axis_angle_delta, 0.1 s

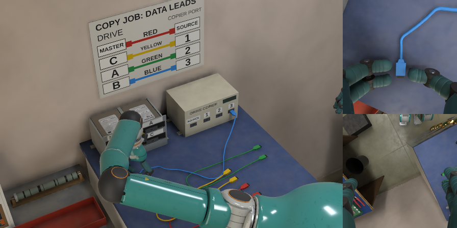R 334 -163 324, 0 0 -100, 0 100 0, 126, tips 0 -75 146, 12 74 147, -12 74 147. L 413 515 10, -1 1 -100, -53 -85 0, 21, tips 0 19 129, 12 -19 130, -12 -19 130. Base. Camera -852 406 1290, 78 -1 -63, -4 -100 -4

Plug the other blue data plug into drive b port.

right position: 0.0 0.0 0.0
left position: 0.0 0.0 -1.0; rotation: -0.39 -0.74 -0.54 0.1; gripper: 2.2; thumb: 0.0 0.2 0.1; index: 0.0 0.0 0.1; middle: 0.0 0.0 0.1
base: 0.0 0.0 0.0
